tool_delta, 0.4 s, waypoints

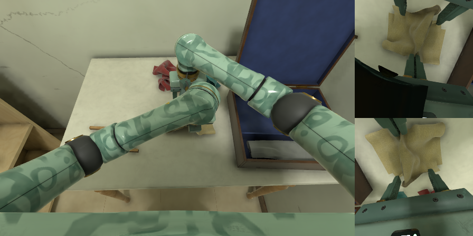R 32 492 385, 0 100 -1, -100 0 -8, 67. L 43 492 289, -2 95 32, 100 0 8, 2. Base. Head 0 58. Camera 566, 0 85 53, 100 0 0

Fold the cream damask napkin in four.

R498499491500500500494 L474504529500498500501 B500500500
